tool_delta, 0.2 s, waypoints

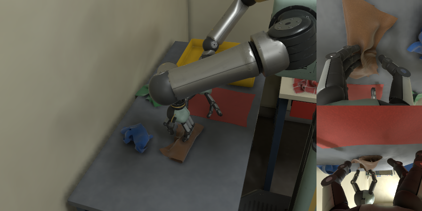R 107 956 1174, -25 74 -63, 94 2 -35, 90, tips 0 -55 145, 23 103 129, 0 53 147, -23 103 129. L 17 950 1035, -1 100 0, -91 -1 40, 44, tips 0 32 145, 23 -31 147, 0 -30 147, -23 -30 147. Base. Camera 998, -4 61 79, 100 7 0

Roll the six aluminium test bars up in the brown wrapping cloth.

R500500500500500500501t500500500i500500500m500500500r500500500 L500503500500500500501t500500499i500500500m500500500r500500500 B500500500
